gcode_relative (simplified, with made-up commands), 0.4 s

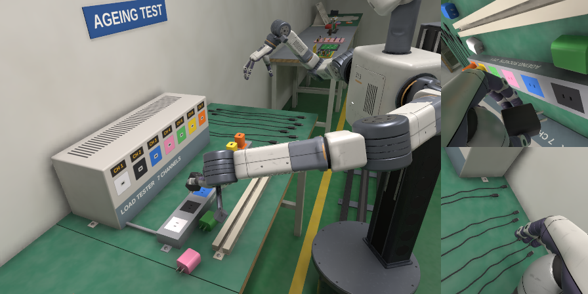R 356 -484 210, 0 0 -100, 100 0 0, 96, tips 15 -12 123, 21 106 124, 4 106 125, -13 107 122, -28 104 102. L 714 162 118, 65 -63 -42, 75 47 46, 34, tips 14 -23 124, 23 -72 125, 6 -72 125, -10 -43 56, -22 -42 51. Base. Camera 725 856 608, -10 -87 -49, -99 16 -7

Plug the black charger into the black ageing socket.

T2 G91 G1 X9.5 Y3.2 Z-2.3 A-4.9 B11.3 C10.5 S19.3
T2 M100 (thumb) 1.0 -0.7 -0.9
